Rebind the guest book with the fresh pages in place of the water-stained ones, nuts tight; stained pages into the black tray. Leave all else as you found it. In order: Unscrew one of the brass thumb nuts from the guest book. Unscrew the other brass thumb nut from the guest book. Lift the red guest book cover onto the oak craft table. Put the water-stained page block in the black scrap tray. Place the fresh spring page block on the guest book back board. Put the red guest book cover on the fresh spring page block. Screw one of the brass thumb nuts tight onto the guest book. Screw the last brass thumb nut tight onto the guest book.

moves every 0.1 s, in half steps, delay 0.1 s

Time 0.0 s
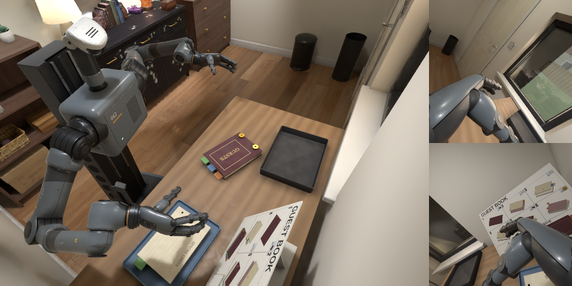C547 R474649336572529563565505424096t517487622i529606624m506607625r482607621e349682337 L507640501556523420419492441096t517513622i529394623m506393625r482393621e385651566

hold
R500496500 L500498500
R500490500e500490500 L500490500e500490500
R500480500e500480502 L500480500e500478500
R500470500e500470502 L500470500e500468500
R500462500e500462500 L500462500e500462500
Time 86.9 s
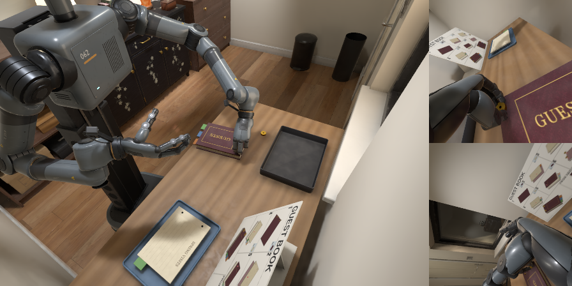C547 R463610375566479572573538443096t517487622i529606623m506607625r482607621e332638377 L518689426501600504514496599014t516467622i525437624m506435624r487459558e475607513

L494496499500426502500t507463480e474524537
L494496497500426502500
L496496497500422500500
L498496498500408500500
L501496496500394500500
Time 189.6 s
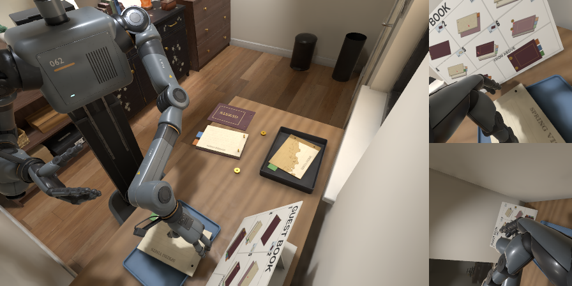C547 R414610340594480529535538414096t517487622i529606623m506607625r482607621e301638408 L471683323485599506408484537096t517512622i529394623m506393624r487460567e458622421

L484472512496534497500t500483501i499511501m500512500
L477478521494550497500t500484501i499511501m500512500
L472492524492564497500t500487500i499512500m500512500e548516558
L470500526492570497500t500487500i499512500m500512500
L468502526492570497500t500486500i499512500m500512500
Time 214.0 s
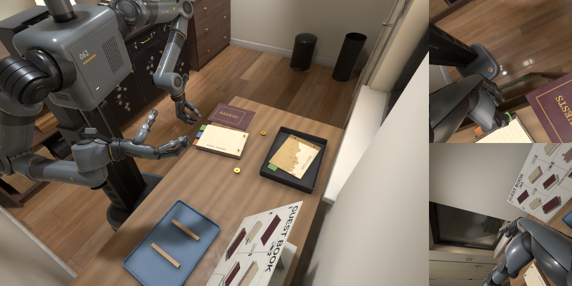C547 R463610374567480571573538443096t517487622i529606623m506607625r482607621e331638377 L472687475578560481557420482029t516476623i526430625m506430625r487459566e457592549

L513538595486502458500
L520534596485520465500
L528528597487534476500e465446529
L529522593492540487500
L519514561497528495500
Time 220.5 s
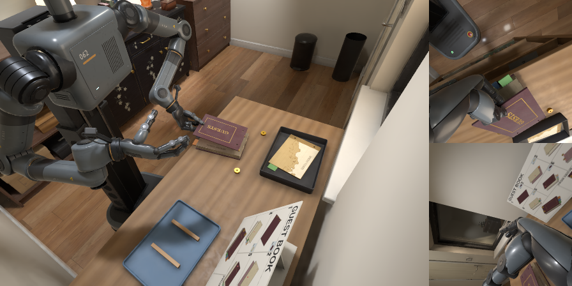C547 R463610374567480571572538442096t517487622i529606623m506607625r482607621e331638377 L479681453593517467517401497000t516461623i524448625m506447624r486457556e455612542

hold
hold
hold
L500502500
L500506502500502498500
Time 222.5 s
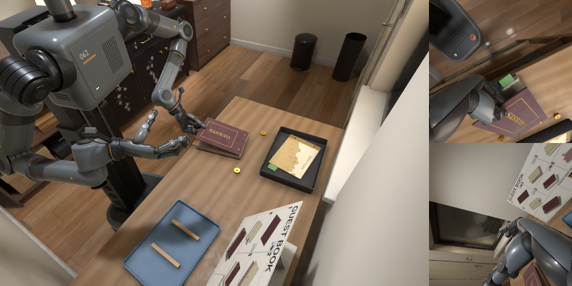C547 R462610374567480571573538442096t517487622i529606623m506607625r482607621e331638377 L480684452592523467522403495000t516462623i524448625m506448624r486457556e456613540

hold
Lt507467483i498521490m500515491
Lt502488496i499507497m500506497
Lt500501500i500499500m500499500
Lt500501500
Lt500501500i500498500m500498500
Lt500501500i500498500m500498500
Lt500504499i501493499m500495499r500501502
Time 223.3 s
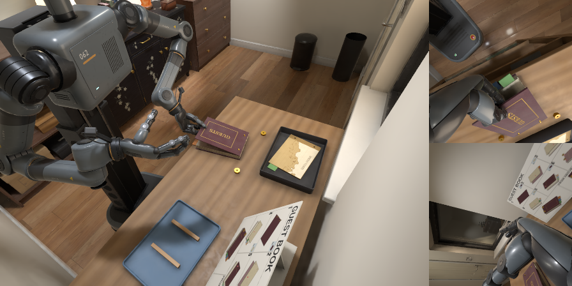C547 R462610374567480571573538442096t517487622i529606623m506607625r482607621e331638377 L480684452592523467522403495002t516465624i524446626m506445625r486457556e456613540

Lt501510499i501485499m500488499r500501505
Lt501508500i501489499m500490500r500503506
Lt501504500i501494500m500492500r500502506
Lm500497500r500501505
Lr500500504
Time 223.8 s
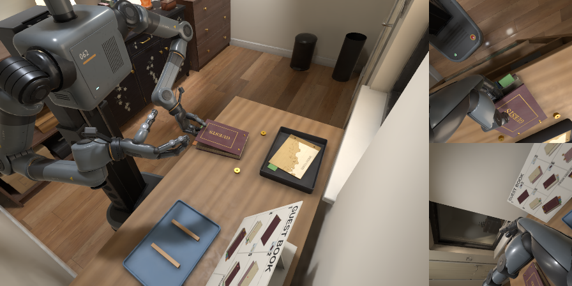C547 R463610374567480571573538442096t517487622i529606623m506607625r482607621e331638377 L480684452592523467522403495023t517472623i525433625m506433624r487460563e456613540

Li500501500
Lm500500501r500500502
Lm500501501
L500500500502502502500i500502500
L498498500508504513500
L496498501513506524500m500502499
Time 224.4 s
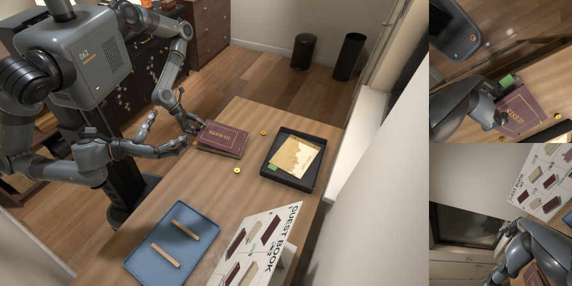C547 R462610374567480571573538442096t517487622i529606623m506607625r482607621e331638377 L480684452591525467524403493022t517472623i525434625m506433625r487460567e457613540

L496498501514506530500i500501499
L500500500514504532500
L502502498514502532500
L502502498514502532500
L502502498513502534500
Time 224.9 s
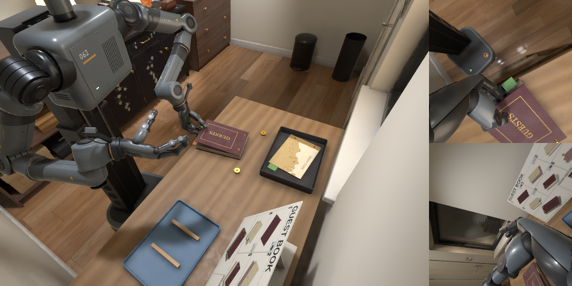C547 R462610374567480571573538442096t517487622i529606623m506607625r482607621e331638377 L480685452579553469549415481020t517472623i525435624m506434624r487460567e462606539

L502502498513500534500
L502504500514500532500
L498504500512500530500i500499500
L490504503509500522500
L481502507506500513500
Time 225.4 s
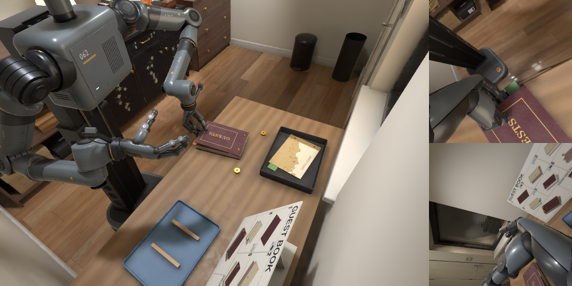C547 R463610374567480571573538442096t517487622i529606623m506607625r482607621e331638377 L479687452560576475571435472021t517472623i525435624m506434624r487460567e469599534

L467494515503500507500
L461486519
L472488512
hold
hold
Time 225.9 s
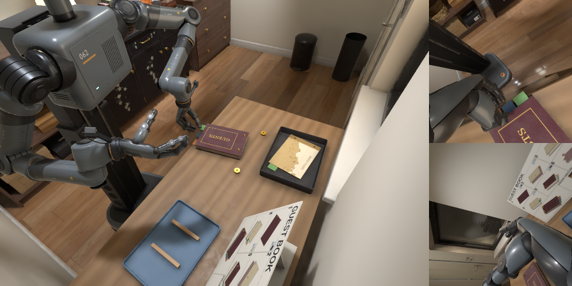C547 R462610375567480571573538442096t517487622i529606623m506607625r482607621e331638377 L472685456557579477573438471021t517472623i525434624m506435624r487460567e468598536

hold
hold
L503476496503494505500t500504500i500496500m500496500
L512458490506486511500t500506500i500495500m500494500
L543470470513468522500
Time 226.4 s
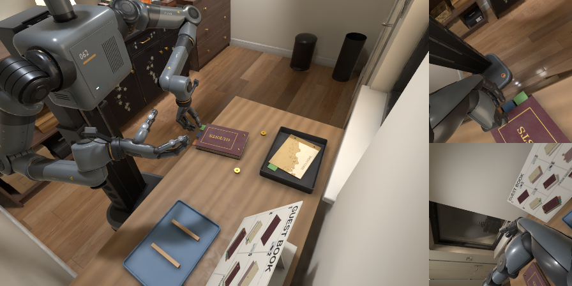C547 R462610375567480571573538442096t517487622i529606623m506607625r482607621e331638377 L472682455556580480576441473024t517473623i525432624m506433624r487460567e468597535

L572494450520452531500
L575504440519444535500
L561506442518440531500
L542504449513434522500
L527504453508430511500
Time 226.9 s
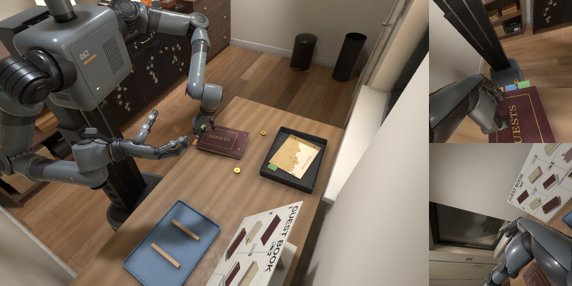C547 R463610374567480571572538442096t517487622i529606623m506607625r482607621e331638377 L487681443534593515593465507032t517478623i526429624m506429624r487460567e477599517

L518506458505430505500
L514506460506430503500
L512504461506430503500e501508482
L509506463504430503500
L509504467499430494500
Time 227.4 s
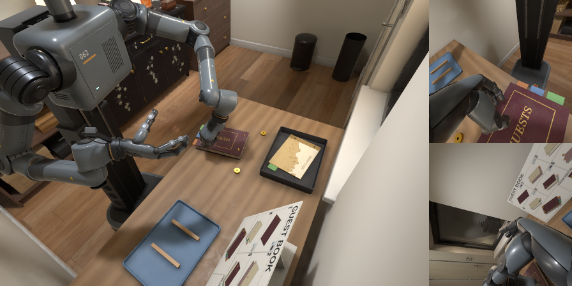C547 R463610374567480571573538442096t517487622i529606623m506607625r482607621e331638377 L491683433512593536571467562032t517478623i526429624m506429624r487460567e478604508

L506504471494430485500
L504502472493432481500
L506502473493432479500
L506504473493432479500
L506504473493434479500
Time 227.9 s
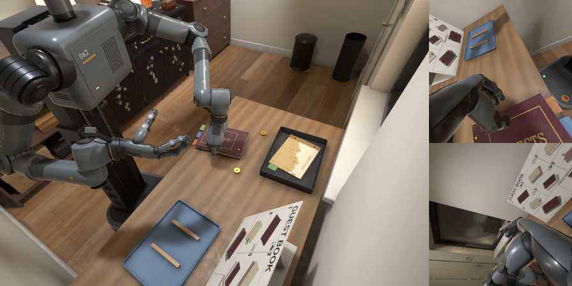C547 R462610375567480571573538442096t517487622i529606623m506607625r482607621e331638377 L493684425502593536514465592032t517478623i526429624m506429624r487460567e476607512

L508504473493434479500
L510504473493432479500
L514502474495430479500
L518502476495430481500
L520502477492432485500e482536471
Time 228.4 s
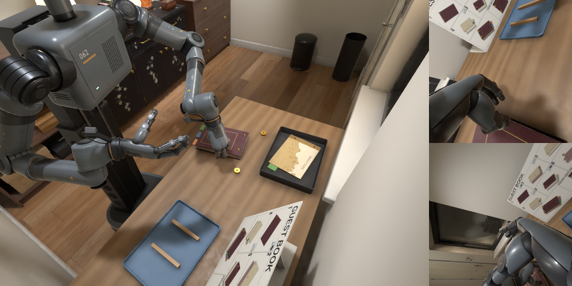C547 R462610375567480571573538442096t517487622i529606623m506607625r482607621e331638377 L496685417499595530450473582032t517478623i526429624m506429624r487460567e471616511

L522504477492430489500e483534463
L526504477492430489500e482534455
L526504477492430489500e481532451
L527502478493430491500e482528445
L527504478493430491500e483524439
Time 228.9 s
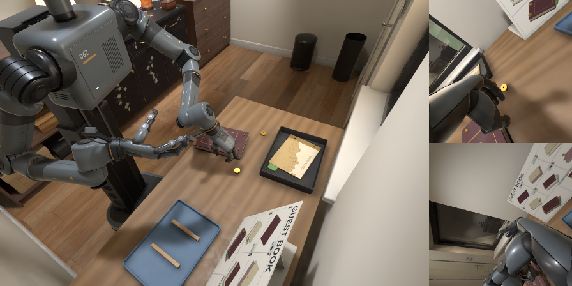C547 R463610375567480571573538442096t517487622i529606623m506607625r482607621e331637377 L502686411492598519408486536032t517478623i526429624m506429624r487460567e466625501

L529504478491430491500e481520435
L529502478492428489500e482514431
L529502480494428489500e480506426
L529502478493430491500e481500420
L527504478491430491500e480492418
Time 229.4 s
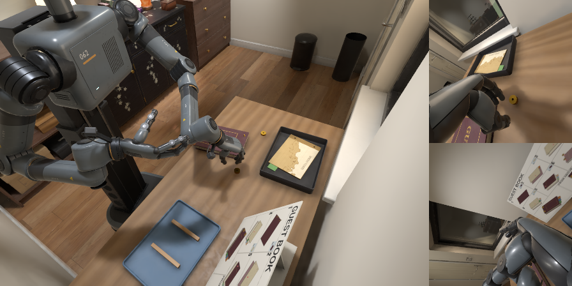C547 R463610375567480571573538442096t517487622i529606623m506607625r482607621e331638377 L510687405493600506404495472032t517478623i526429624m506429624r487460567e461630483

L525504479491434491500e481484420
L516500486495460493500
L507500495498486498500
L502500502500498498500
hold
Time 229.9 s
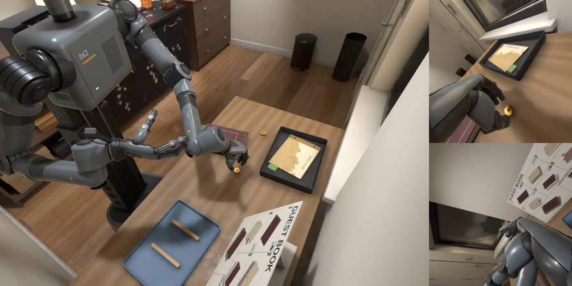C547 R462610374567480571573538442096t517487622i529606623m506607625r482607621e331637377 L514687401497600499421497438032t517478623i526429624m506429624r487460567e457627468

L500502500
L500516498
L500532500
L502538502
L502534502
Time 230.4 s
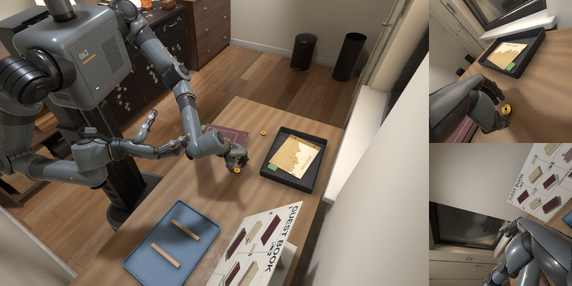C547 R462610374567480571573538442096t517487622i529606623m506607625r482607621e331638377 L514692401498600499421498439032t517478623i526429624m506429624r487460567e456627467

L500526500498502500500
L500518500
L500510500
Li500499501
Lm500500501
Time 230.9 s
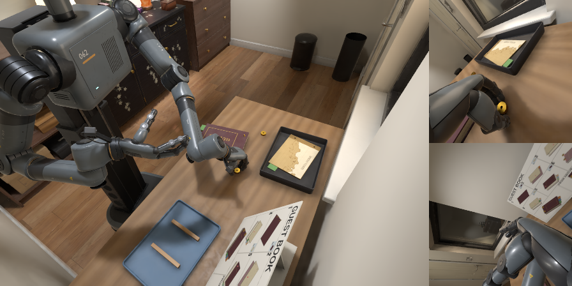C547 R462610375567480571573538442096t517487622i529606623m506607625r482607621e331637377 L514697401499600499421498439032t517478623i526430624m506429624r487460567e455628465

L500506500i500499501
Lt500498501i500501501m500502501
L500504500t500493500i500504500m500505500
Lt500496500i500505500
Lt500495500i499506500m500506500
L498504500t500497500i499506500m500505500
Lt500497500
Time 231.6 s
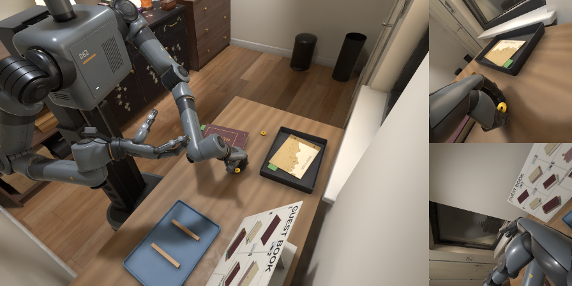C547 R462610375567480571573538442096t517487622i529606623m506607625r482607621e331638377 L515696401499600499421498439023t517473623i525433625m506434625r487460567e455628465

Lt500500499i500503499m500501500
L498500500t501485496i499509497m500507497r500500498
L498476500t503471489i499516494m500514493r500500497
L500448502t505463484i498519493m500518491
L501438508t504467486i499517494m500516492r500500497
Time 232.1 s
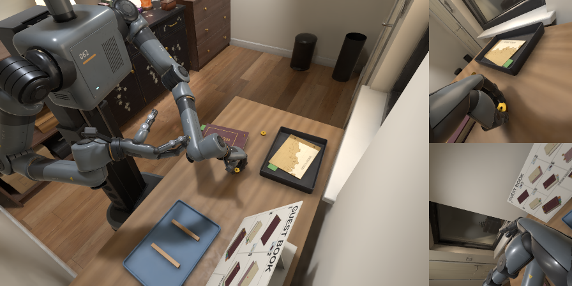C547 R463610374567480571573538442096t517487622i529606623m506607625r482607621e331638377 L514695401498600498421498439016t517470623i525437624m506437624r487460565e455628466

L502444516500498500500t504469486m500517492r500500497
L501462535502486500500t504471488m500516493e512504528
L502478555502474500500t504476491i499513496m500513495r500500497e507508533
L504488569500470500500t504480493i499511496m500511495r500500497
L505490576500470502500t503485495i499508497m500509496
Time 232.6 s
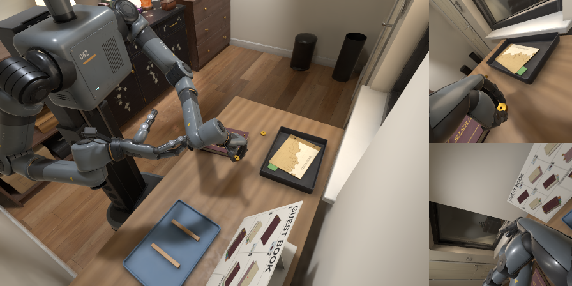C547 R462610374567480571573538442096t517487622i529606623m506607625r482607621e331638377 L515682408499600498427498432015t516469623i525438624m506437624r487460561e458629474

L503494579502468502500t502489497i499506498m500507497r500499498
L504494573502470500500t501491498i500505499m500506498r500499498
L502498545502482500500t501489497i500506498m500507497
L500500516t502485496i499508498m500508497r500499499
L500500500t502484495
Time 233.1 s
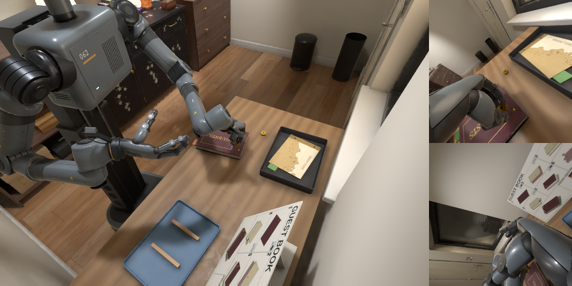C547 R463610375567480571573538442096t517487622i529606623m506607625r482607621e331638377 L515681426499600498446498416016t517470623i525437625m506437624r487459557e457633484

Lt502488497i500506499m500507498r500498499
L500500498
L505508497500498500500
L511518494t501490497i500505498m500506497
L513522492t501491498m500505498
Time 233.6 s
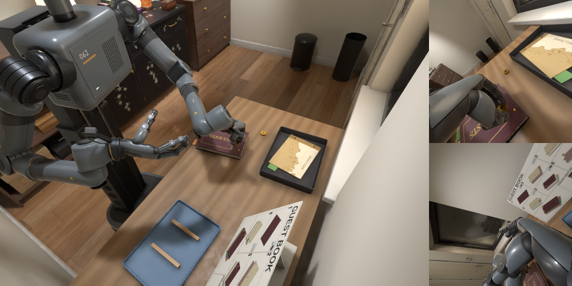C547 R462610375567480571573538442096t517487622i529606623m506607625r482607621e331638377 L516681426499600498446498416016t517470623i525437625m506437625r486457556e457633483

L511522492t501492498i500504499m500504498
L507518495t501491498m500505498
L502514498t501488497i500505499
L500510500498500500500m500506498
L498506500t501489497
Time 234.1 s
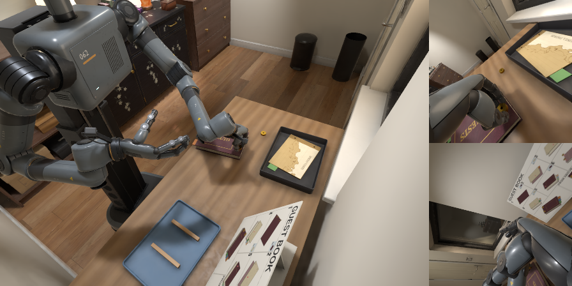C547 R463610374567480571573538442096t517487622i529606623m506607625r482607621e331638377 L518687425499600498447498415017t517470623i525437625m506437625r486457556e457632480

L500504500t500491497m500505498
L502502498i500505499
L502502500t501492498i500504499
L500500502t502490498i500504499
Lt502487497i500506498m500507497
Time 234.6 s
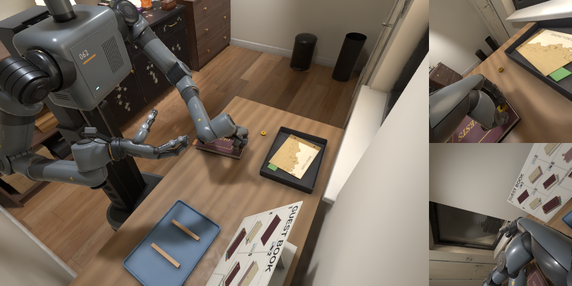C547 R462610374567480571573538442096t517487622i529606623m506607625r482607621e331638377 L518688425499600498447497415017t516471623i525438625m506437625r486457556e457632480

L498502502
L498502500t501489497i500505498m500506498
L498502498t501490497m500505498
Li500504499
L501500496t501489497i500505499m500506498
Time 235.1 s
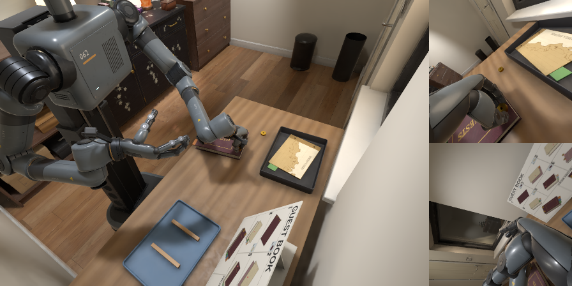C547 R463610374567480571573538442096t517487622i529606623m506607625r482607621e331638377 L518688425499600498447498415016t517470623i525437625m506437624r486457556e456633480

L502502498t501487496i500506498m500507497
Lt502485496i499508498m500508497
Lt502483495m500509497
L500502500t502480493i499509497m500510496
L500504500
Lt502481494
Lt502482494m500509496
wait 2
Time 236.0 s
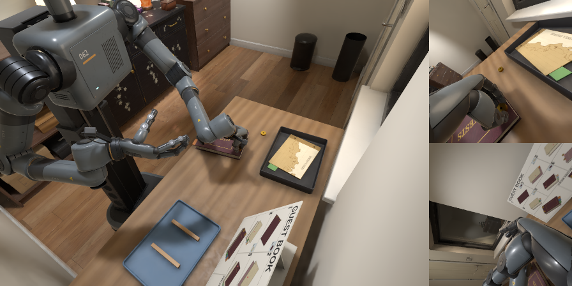C547 R462610375567480571573538442096t517487622i529606623m506607625r482607621e331638377 L518688425499600498447498415015t517470623i525438624m506437624r486457556e456633480

L500502500500546500500t504471488i499514495m500515493r500500501e511502550
L500500498500592500500t506460479i498520492m500520490
L498500502498610498500t506459479m500521490
L496500501498612498500i498521491m500522489e518480614
L496500501498612498500r500500499
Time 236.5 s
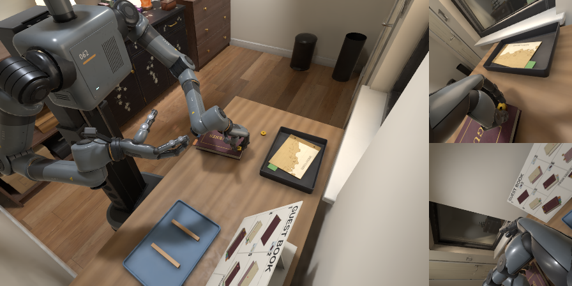C547 R462610374567480571573538442096t517487622i529606623m506607625r482607621e331638377 L518688424498600499407498463014t517469623i525438624m506438624r486457557e459633495

L496500501498612500500
L496500501498612500500t505462481i498520492m500520490e524446584
L494500501498612500500t505464482i498519492
L494500501498612500500t505465483i499518493m500519491
L494500501498610500500t505466484
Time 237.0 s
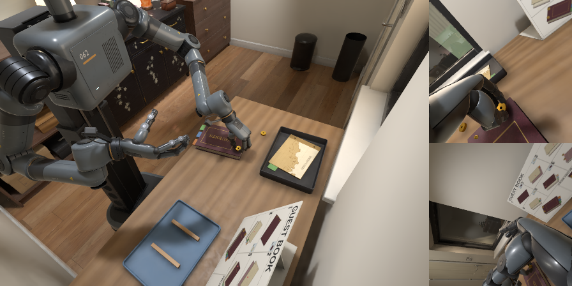C547 R463610375567480571573538442096t517487622i529606623m506607625r482607621e331638377 L518689424498600502420497560014t517469623i525438624m506437624r486457556e465621518

L498500502498592500500t504467485i499517494m500518492
L500502502498574500500
L501502504500564498500
L501502504500562498500t504468486i499516494
L502502502500564500500t504469487m500517492
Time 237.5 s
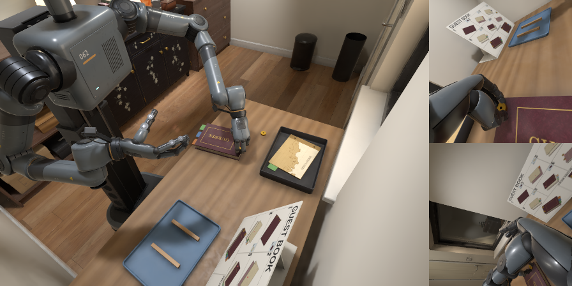C547 R462610374567480571573538442096t517487622i529606623m506607625r482607621e331638377 L517688424500600503483497599014t517468623i525438625m506437624r486457556e476601517

L502502500500566500500t504470487i499516494e503520462
L502502500500570500500i499515494
L502502502500586500500t504471488
L502502500500604498500t504470487
L502502500500612498500t504468486i499517494m500518491
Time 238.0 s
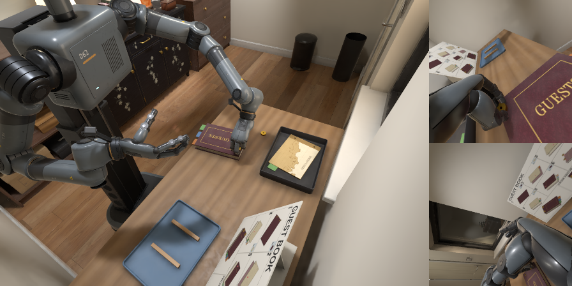C547 R462610375567480571573538442096t517487622i529606623m506607625r482607621e331638377 L517689425502600502551497586014t517468623i525438624m506437624r486457556e479604505

L502502500500602500500t502476491i499512496m500513494
L502502500502562500500t500493498i500504499m500504499
Lt500501500i500499500m500499500
L502500502t500501500i500499500m500499500
L503500505500488500500t500501500i500498500m500498500
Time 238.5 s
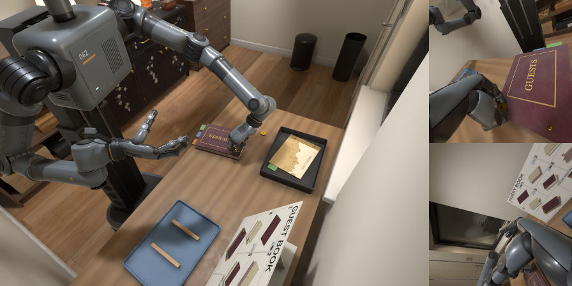C547 R462610374567480571573538442096t517487622i529606623m506607625r482607621e331638377 L517688425502600501590498544018t517471623i525436625m506436625r486457556e478605482

L504500503502448500500t500502500i500498500m500498500e508498572
L502498502502410500500t500506500i501494500m500494500r500501502
L499498504500392502500t500507500i501493499m500493499r500502506e499492631
L497498506498392502500i501494499m500495499r500503506
L495498503498406502500i500498500m500499500r500502507
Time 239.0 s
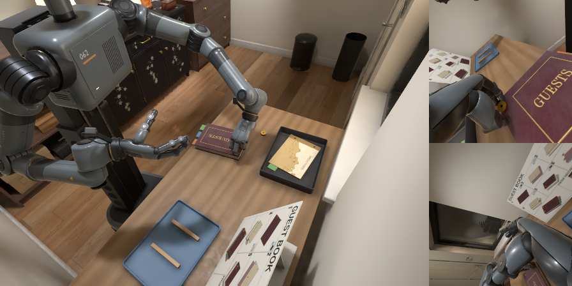C547 R463610375567480571573538442096t517487622i529606623m506607625r482607621e331638377 L518688425502600504536496593032t517477623i526428624m506428624r487459561e478603507

L494498499498422502500r500501505
L496500497500430502500i500502500
L496500497500432502500e487502536
L496498497498434502500i500501500r500500501
L494498497498436502500
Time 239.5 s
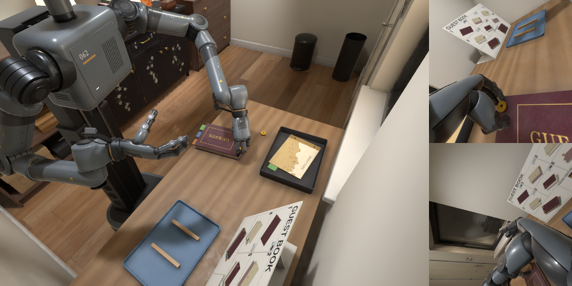C547 R463610374567480571573538443096t517487622i529606623m506607625r482607621e331638377 L518688425499600504477496597032t517478623i526429624m506429625r487460566e477601517

L497498495498426500500
L499500496500406500500
L502500498500392500500
L504500499500388500500e460578458
L504500499502388500500
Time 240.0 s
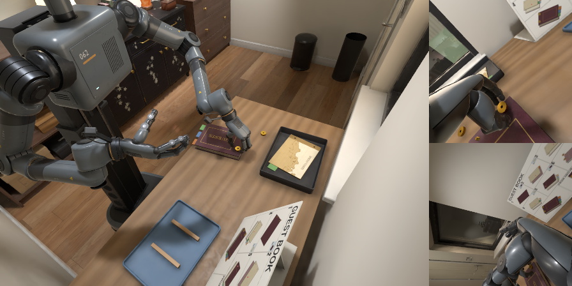C547 R462610375567480571573538442096t517487622i529606623m506607625r482607621e331638377 L517688425497600501413497550032t517478623i526429625m506429625r487460566e466619520

L504500499502388500500
L502500498504388501500e482544402
L502500498504388501500
L502500498504388501500
L500502498504388503500e485504381
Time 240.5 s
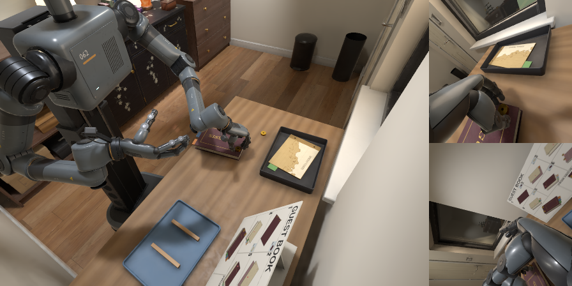C547 R462610374567480571573538442096t517487622i529606623m506607625r482607621e331638377 L518688424497600498412497452032t517478623i526429625m506429625r487460566e459632498

L498502498504412501500
L498500500504456501500
L498500502502488500500
hold
hold
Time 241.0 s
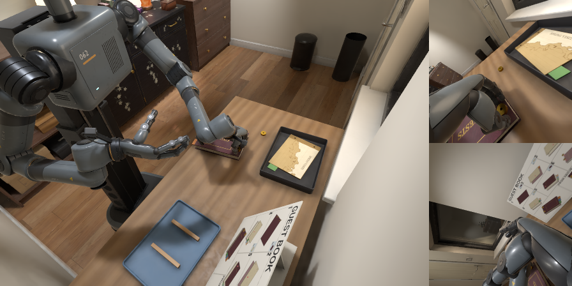C547 R462610374567480571573538442096t517487622i529606623m506607625r482607621e331638377 L518688424499600498447498415032t517478623i526429625m506429625r487460566e457632480

L499500496t499496501i499506500m500506500
L497500493t499490501i499511500m500511500
L497500495t500489501m500508500
Lt500495500m500506500
L498500500t501493498i500505499m500505498
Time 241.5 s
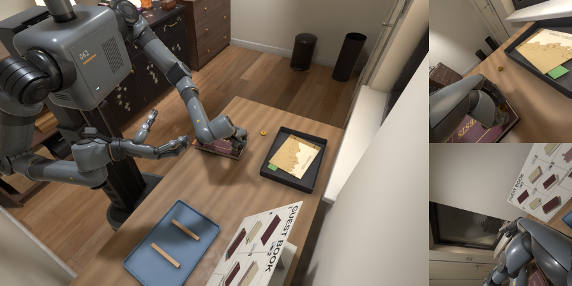C547 R463610374567480571573538442096t517487622i529606623m506607625r482607621e331638377 L517688424499600498447498416018t516471624i525437625m506436625r487460566e457632479

Lt503476491i499513495m500513494r500499498
Lt505463483i498520492m500518491r500500497
L498500500498508500500t505463483m500518491
L498498500498546500500t505462481i498521491m500519490r500500497
L498498500498586498500t505463482r500500497e513502591
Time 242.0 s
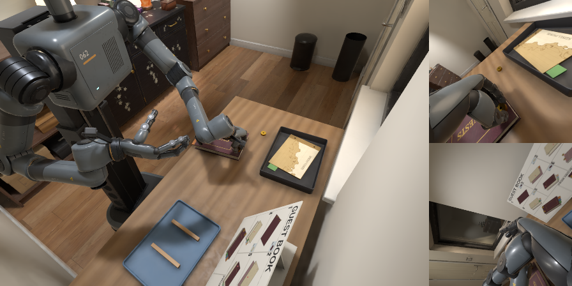C547 R463610374567480571573538442096t517487622i529606623m506607625r482607621e331638377 L517688423498600498441497419014t517469623i525438625m506438625r487460564e456633480

L498498502498606498500t505465484i498520492
L497498504498610498500t504468485i499518493m500517492r500500497
L497498504498612498500t504470486i499517493m500516492e521468608
L498498502498612498500t502472488i499516494m500514493r500499497
L500498502498612500500t502473489m500514494
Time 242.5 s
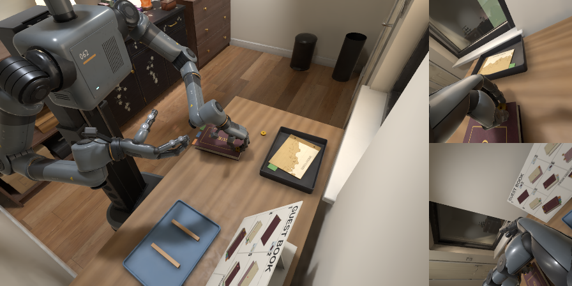C547 R463610374567480571573538442096t517487622i529606623m506607625r482607621e331638377 L517689423498600500400498504014t518468623i525438625m506438624r487460559e461630506

L500496502498610500500i499516494r500499498e531434565
L500498502498610500500
L500498502498608500500t501474489r500499499
L502498502496592499500
L504498503498574500500
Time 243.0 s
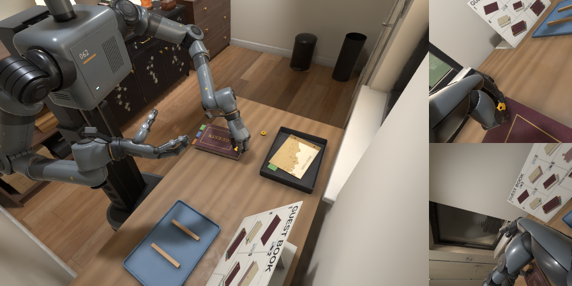C547 R463610375567480571573538442096t517487622i529606623m506607625r482607621e331638377 L517689424498600503450496586014t517468623i525438625m506438625r487458557e470612520

L505500505500564498500t502471488i499517494m500515493r500499499
L505500505500562498500t503469486i499518493m500517492
L508498503500562500500
L508498499500564500500e503522462
L506498499500570500500e499536453
